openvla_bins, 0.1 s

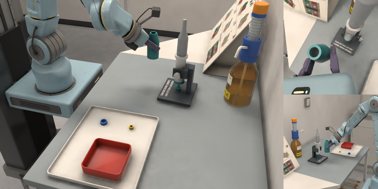R 44 -153 871, 73 37 57, 32 55 -77, 38. Camera 544, 0 -81 -59

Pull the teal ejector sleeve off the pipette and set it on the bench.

125 140 141 128 124 125 0
